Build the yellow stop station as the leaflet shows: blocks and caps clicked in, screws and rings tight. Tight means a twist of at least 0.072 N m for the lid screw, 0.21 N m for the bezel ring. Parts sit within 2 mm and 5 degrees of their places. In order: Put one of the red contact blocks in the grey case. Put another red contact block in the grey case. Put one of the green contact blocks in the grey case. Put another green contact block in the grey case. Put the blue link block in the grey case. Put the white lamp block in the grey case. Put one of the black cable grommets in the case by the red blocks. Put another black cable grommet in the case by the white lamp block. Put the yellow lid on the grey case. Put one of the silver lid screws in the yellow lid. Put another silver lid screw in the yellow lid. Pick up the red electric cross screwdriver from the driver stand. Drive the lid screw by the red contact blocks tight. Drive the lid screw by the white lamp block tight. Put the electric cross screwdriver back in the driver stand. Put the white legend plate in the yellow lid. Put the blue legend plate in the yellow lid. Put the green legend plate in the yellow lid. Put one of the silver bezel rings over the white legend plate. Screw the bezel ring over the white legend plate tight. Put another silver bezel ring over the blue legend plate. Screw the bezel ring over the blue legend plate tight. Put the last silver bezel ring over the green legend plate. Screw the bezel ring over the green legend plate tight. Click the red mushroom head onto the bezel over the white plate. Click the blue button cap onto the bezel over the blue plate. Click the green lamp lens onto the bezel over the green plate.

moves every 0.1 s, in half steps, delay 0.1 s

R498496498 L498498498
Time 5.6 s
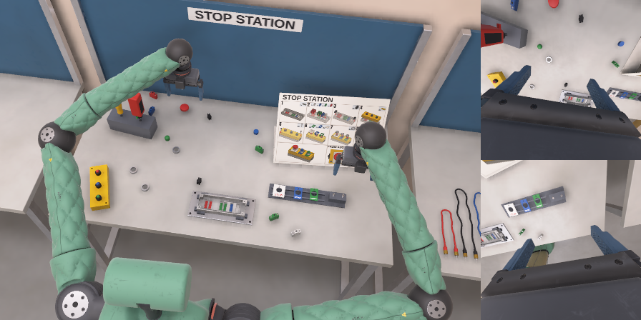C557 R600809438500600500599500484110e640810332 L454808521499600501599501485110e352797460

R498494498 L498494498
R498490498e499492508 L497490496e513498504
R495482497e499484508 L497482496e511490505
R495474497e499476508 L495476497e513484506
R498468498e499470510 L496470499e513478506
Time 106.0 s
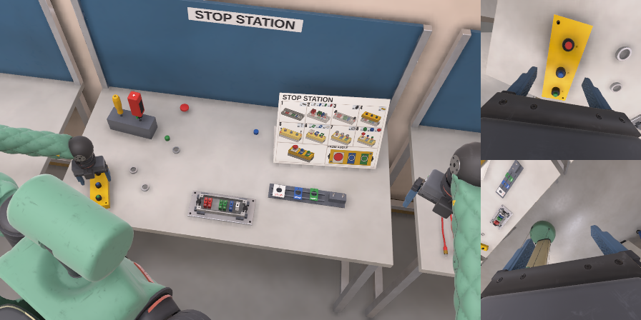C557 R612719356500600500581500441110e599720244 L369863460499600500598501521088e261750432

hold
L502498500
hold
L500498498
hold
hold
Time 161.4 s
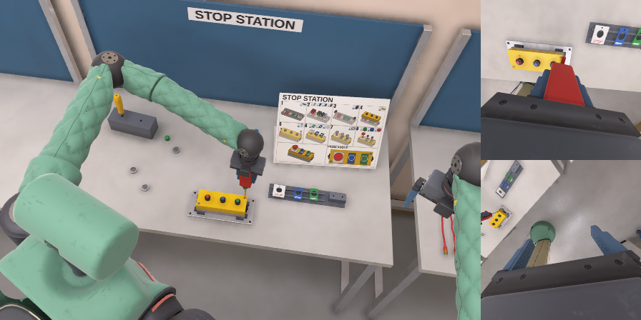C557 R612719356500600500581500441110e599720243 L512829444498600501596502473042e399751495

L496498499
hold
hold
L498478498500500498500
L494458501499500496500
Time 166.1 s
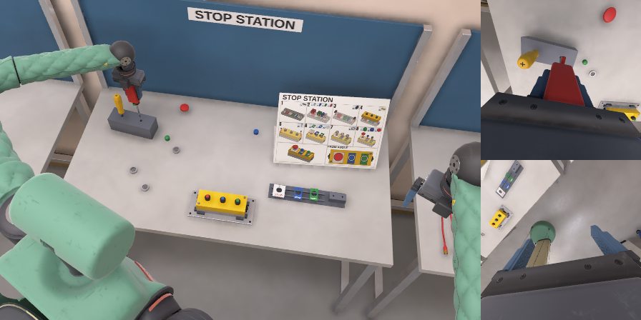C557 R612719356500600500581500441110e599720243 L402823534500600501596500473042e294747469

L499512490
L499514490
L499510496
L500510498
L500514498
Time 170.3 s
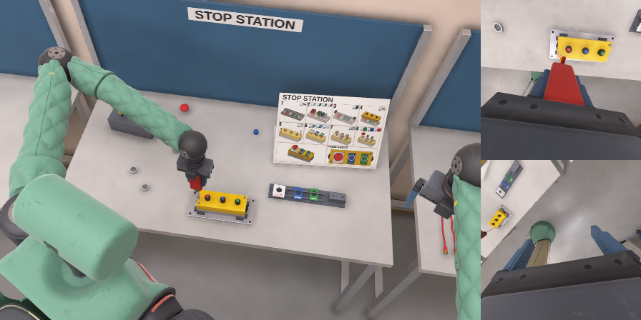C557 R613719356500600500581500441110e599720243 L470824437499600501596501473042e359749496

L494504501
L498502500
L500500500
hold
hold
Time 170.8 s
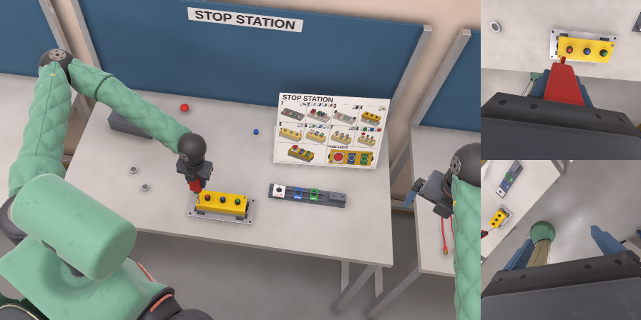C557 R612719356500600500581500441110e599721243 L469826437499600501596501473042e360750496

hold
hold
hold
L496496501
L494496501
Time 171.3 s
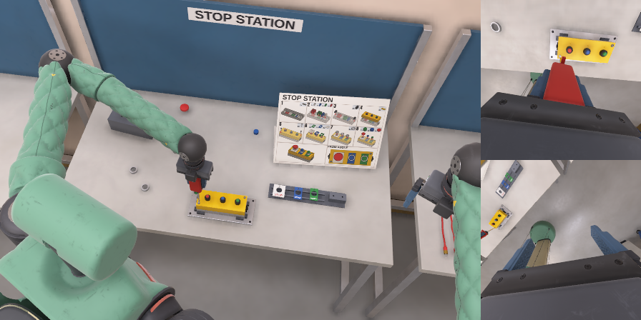C557 R612719356500600500581500441110e599720243 L469826438500600501596501473042e359750496

hold
hold
hold
L494504501
L492510503
L495506505
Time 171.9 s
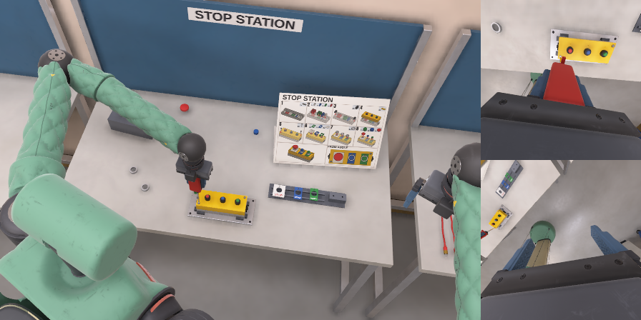C557 R612719356500600500581500441110e599720243 L469827438499600501596501473042e358751496

L496502503
L494500501
L492498499
L492498497
L493498495
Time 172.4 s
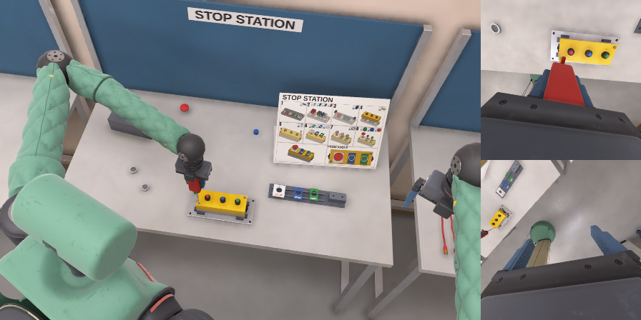C557 R612719356500600500581500441110e599720243 L468828439500600501596500473042e357751496

L497500496
L500500498
L500504500
L496510501
L496514501
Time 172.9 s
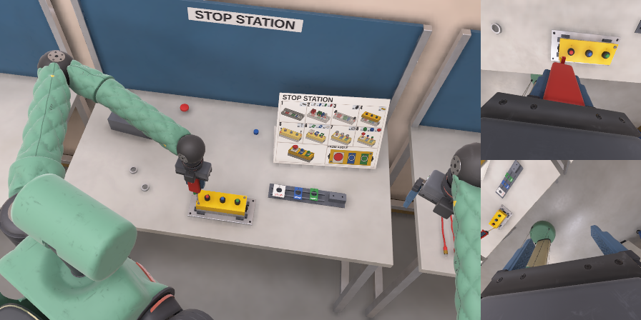C557 R612719356500600500581500441110e599720243 L468828438499600501596501473042e358752496

L494518501
L494526501
L494528503
L496528503
hold
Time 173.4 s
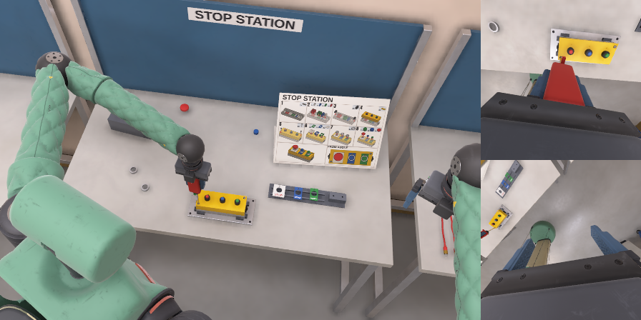C557 R612719356500600500581500441110e599720244 L468829438500600500596500473042e357753496

hold
L498496500500500500500
hold
hold
hold
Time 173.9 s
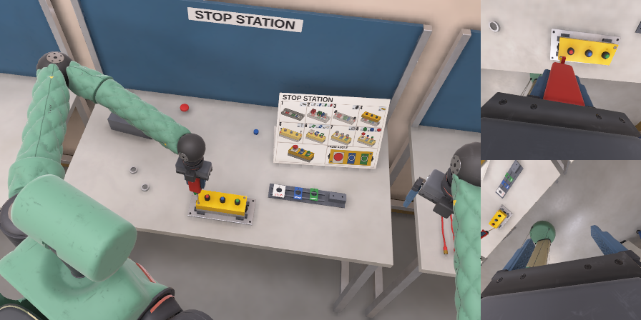C557 R613719357500600500581500441110e599720244 L468829439499600499597500474042e357753496

R493496495
hold
L498498498
L498502498
L496504499
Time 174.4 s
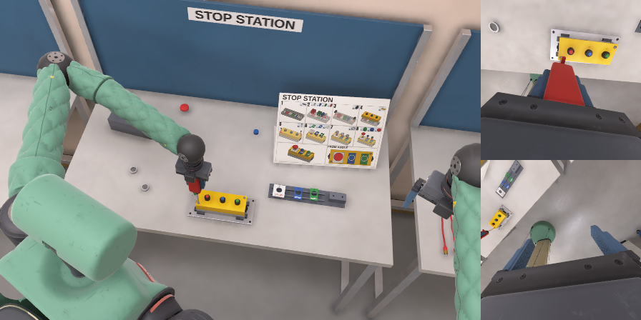C557 R612719356500600500581500441110e599720243 L468829438500600500596500474042e358752496

L496508499
hold
L498512500
L498520500
L498526500
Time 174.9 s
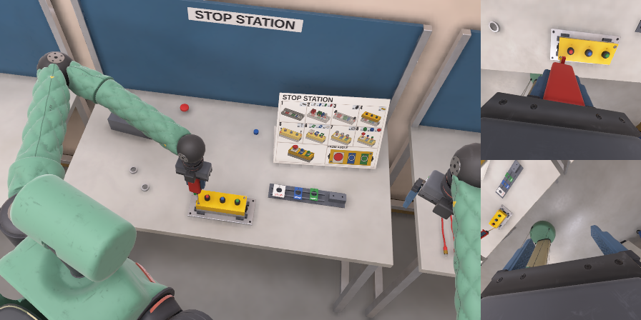C557 R612719356500600500581500441110e599720243 L468829438499600500596501474042e358753496

L498528500
L496530501
L496530501
hold
L500498500
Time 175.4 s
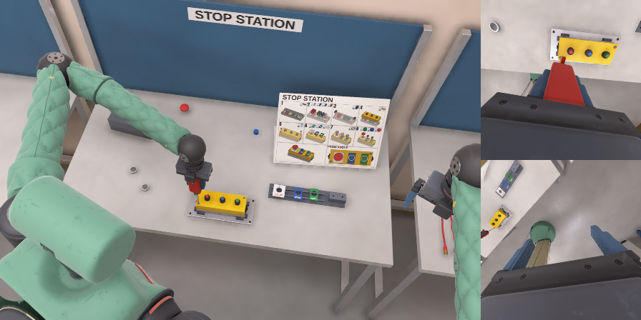C557 R612719356500600500581500441110e599720244 L468829438499600500596501473042e358753496

R496496499 L496498501500500500500
hold
hold
hold
hold
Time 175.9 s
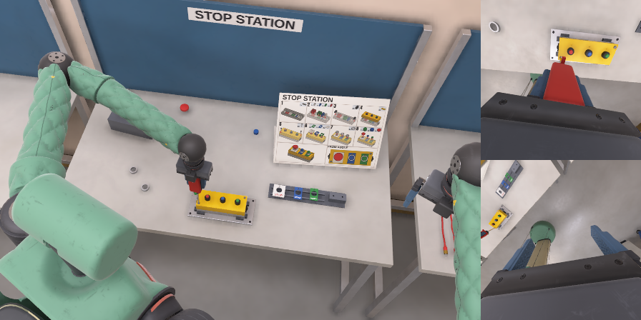C557 R612719356500600500581500441110e599721243 L469829438499600500596500474042e358753496

hold
hold
hold
hold
hold
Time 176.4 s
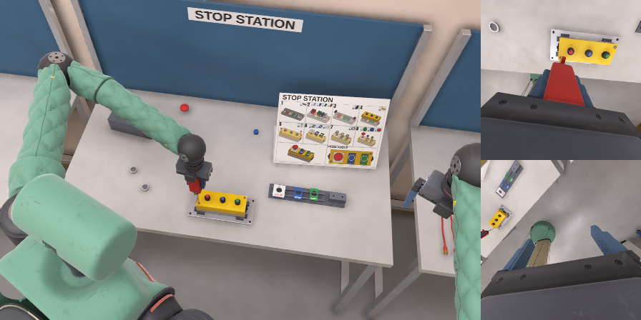C557 R612719356500600500581500441110e599720243 L468829438499600500596500474042e358753496

hold
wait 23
L498478500502500500500
L500458500
L500448500
L496452503
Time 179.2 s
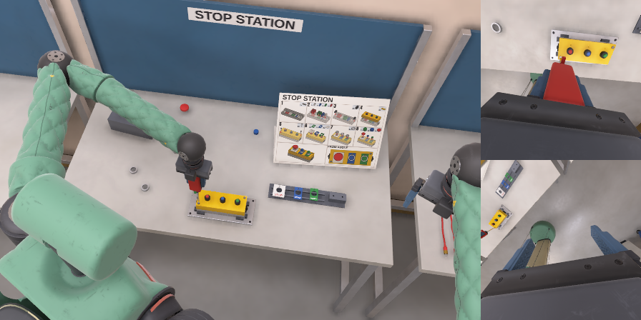C557 R612719356500600500581500441110e599721243 L469823438500600501596501474042e358750496

L484456518
Re503496510 L471458540e457476494
L455468563e430482488
Re504496512 L443476581e417488482
L438488588e414498478
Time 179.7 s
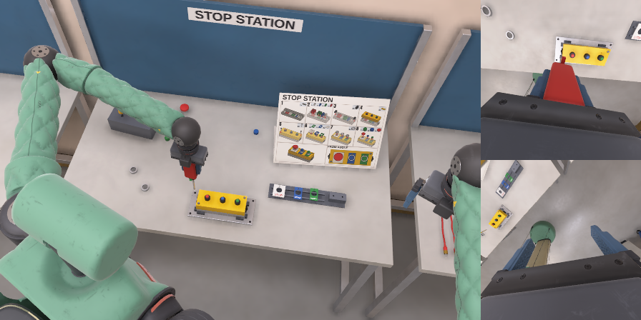C557 R612719356500600500581500441110e599720243 L462814449499600501596501474042e341744492

Re504502514 L440494585e422502477
L440494587e426500474
Re504504514 L438496586e427504472
L438492586e433496471
L436496586
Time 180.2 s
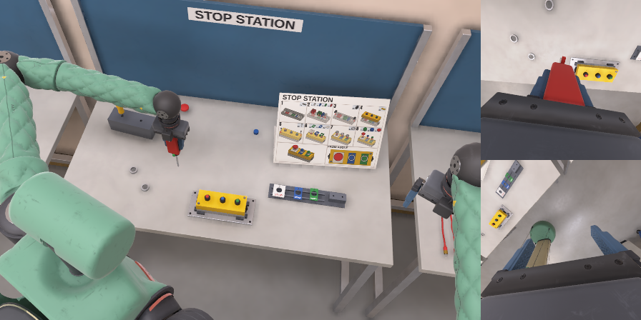C557 R612720356500600500581500441110e599721243 L445813473500600501596500474042e318744484

L438490588
L438494588
L440494587
L442492587
L442490589e475494483
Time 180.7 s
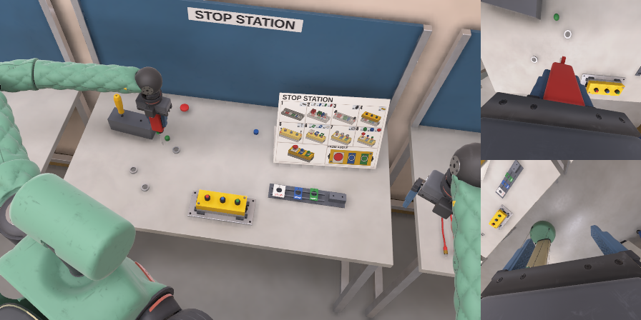C557 R612719356500600500581500441110e599721243 L429812497500600500596500474042e303746475

L442490585
L439490584
L439494584
L440496585
L443502581
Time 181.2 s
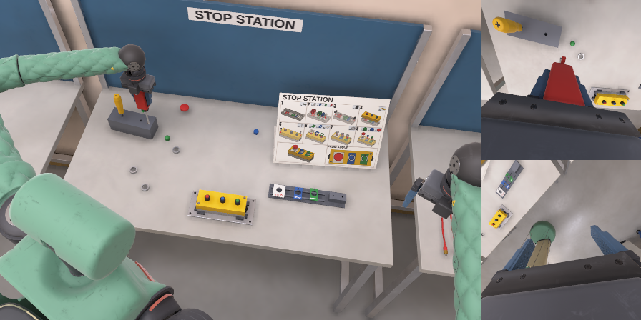C557 R612719356500600500581500441110e599721243 L412811521500600500596500474042e295745470

L455514565
L472524544
L487524520502502502500
Re504496514 L496518503e514498510
L501508496
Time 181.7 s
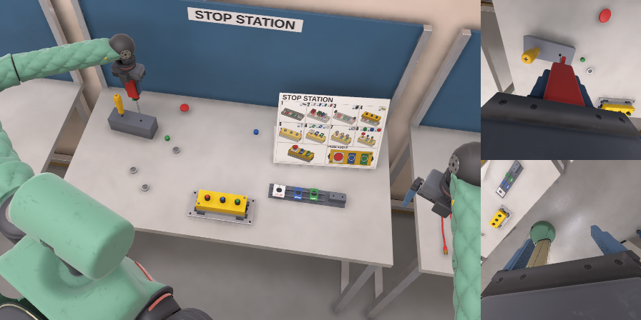C557 R612719356500600500581500441110e599721243 L403817534499600501596501473042e295747470

L501500496
hold
hold
hold
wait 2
L501494496
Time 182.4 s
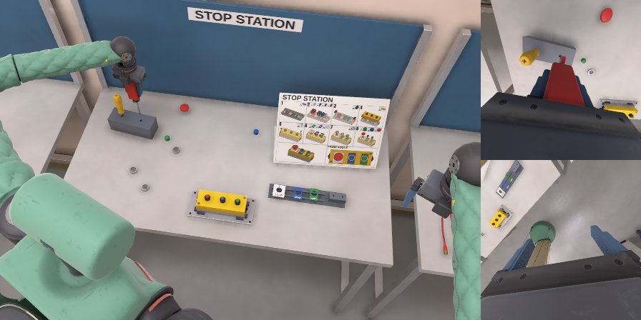C557 R612719356500600500581500441110e599721243 L403818534499600501596501473042e295746470

hold
L501494496
hold
hold
L495522495
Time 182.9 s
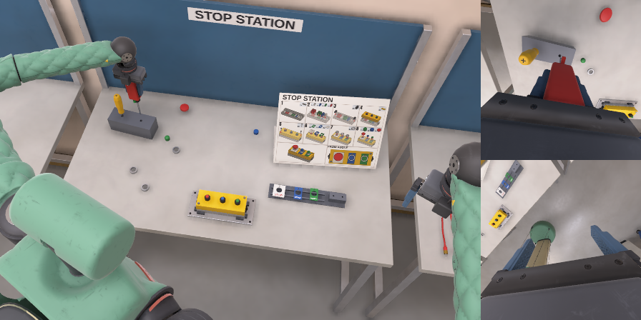C557 R612719356500600500581500441110e599721243 L404818533499600501596501473042e295746470

L493546493
L493538495
L496518499
L498512498
L499514496
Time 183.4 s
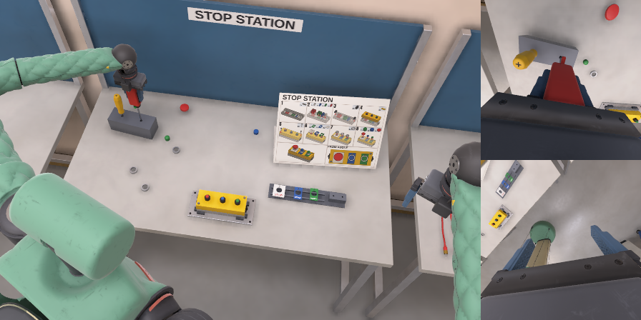C557 R612719356500600500581500441110e599721243 L403827533499600501596501473042e295748470

L499516496
L500516498
L500510498
hold
hold
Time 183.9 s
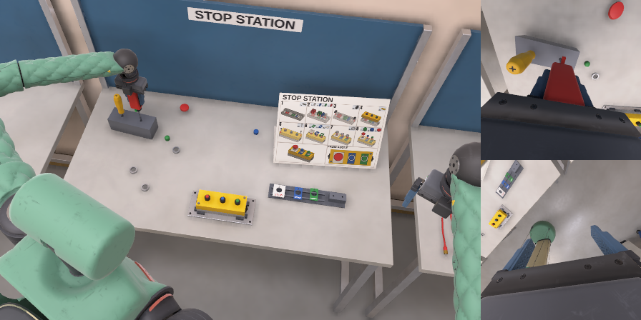C557 R612719356500600500581500441110e599721243 L403832533499600501596501473042e296749470

hold
L497512496
L497528496
L500534498
L500532498
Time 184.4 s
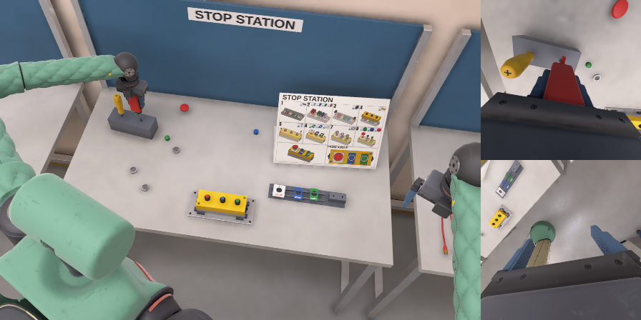C557 R612719356500600500581500441110e599721243 L403837533499600501596501473042e297751471

L500526498
L500514498
L500504498e514496510
L498502498500500500516
hold
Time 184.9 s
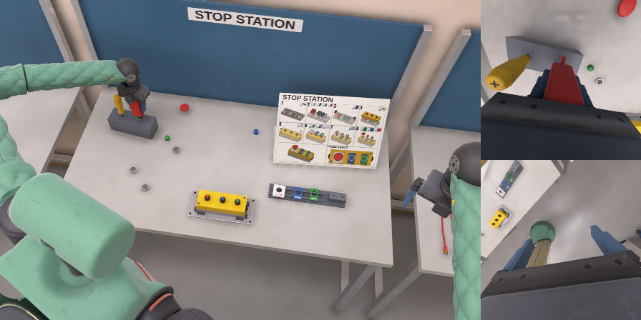C557 R612719356500600500581500441110e599721243 L403843533499600501596501473042e298751472

hold
hold
L500494498
L498478498
L498456498500500498500
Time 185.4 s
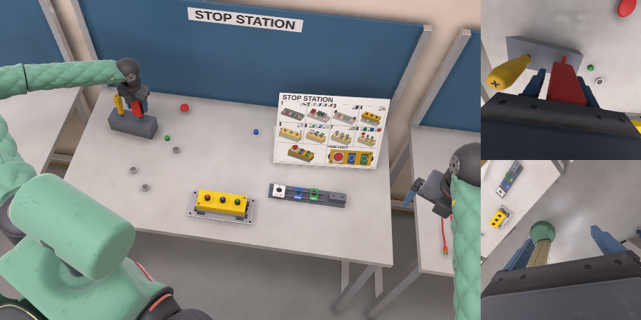C557 R612719356500600500581500441110e599721243 L403841533499600501596501473058e297751471

L496432499
L496414499
L495408497
L501410496500498500500
L520438487500490500500
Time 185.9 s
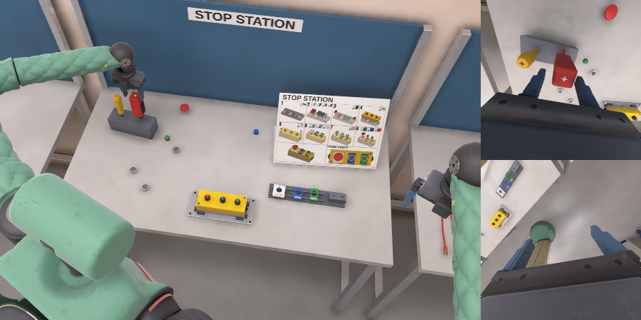C557 R612719356500600500581500441110e599721243 L402820533500600501596500473058e294747469

L545466475500482500509e532490526
L573496461500474500500e554494539
L600514449500466500500e572500550
L609528442498464500500e587508554
L614532439500464500500e595506555
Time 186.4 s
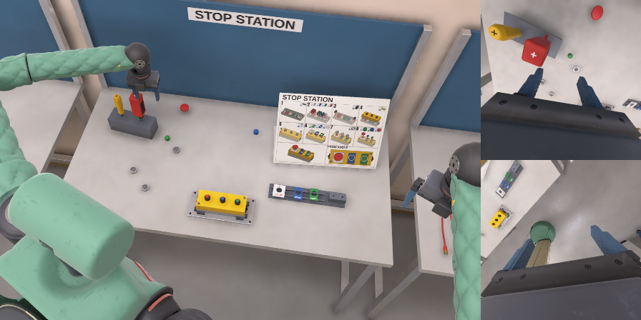C557 R612719356500600500581500441110e599721243 L424819522499600500600501499067e306747478

L613534439500464500500e600508552
L608534438500464498500e602512548
L604536439500464498500
L608538436500464498500
L604540439500464500500
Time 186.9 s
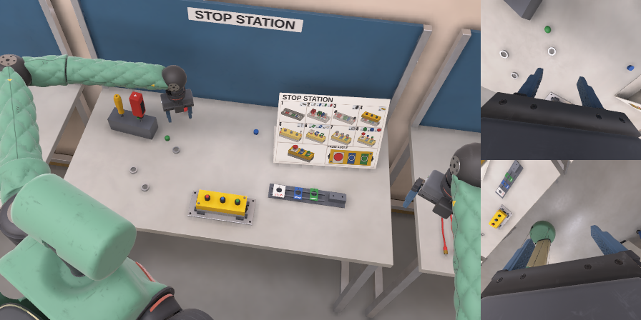C557 R612719356500600500581500441110e599721243 L455830506499600500594501533067e331750489

L603542441500464500500
L605540442500464498500e615524526
L607536444502464498500e620526521
R494496499 L607534440502464498500e628526516
L603534441500466500500
